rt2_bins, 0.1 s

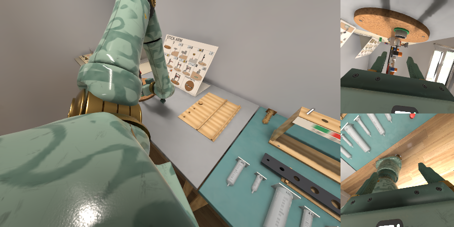R 346 -222 254, 0 0 -100, 0 -100 0, 110. L 251 662 96, -31 89 -34, -94 -33 0, 56. Base. Head 66 46. Camera 161 74 458, 28 64 -72, 91 -41 0

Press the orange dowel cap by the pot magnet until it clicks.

0 128 128 128 128 128 128 0 132 116 131 128 128 128 126 128 128 128 128 128
